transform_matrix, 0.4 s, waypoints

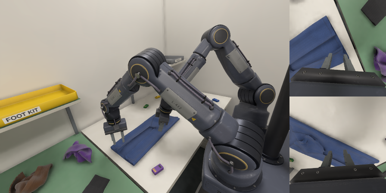R 426 89 92, 29 2 -96, -54 83 -15, 36. L 552 297 70, 0 0 -100, 53 85 -1, 36. Base. Camera 40 578 563, 65 -65 -41, -73 -67 -9
right matrix: -0.791 -0.536 0.294 0.426 -0.556 0.831 0.017 0.089 -0.253 -0.150 -0.956 0.092; gripper: 0.036
left matrix: -0.848 0.531 -0.003 0.552 0.531 0.848 -0.004 0.297 0.000 -0.005 -1.000 0.070; gripper: 0.036
base: 0.000 0.000 0.000

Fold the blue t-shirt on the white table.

right matrix: -0.898 -0.140 0.416 0.436 -0.147 0.989 0.014 0.164 -0.414 -0.048 -0.909 0.086
left matrix: -0.994 0.106 0.000 0.574 0.106 0.994 -0.004 0.293 -0.001 -0.004 -1.000 0.063
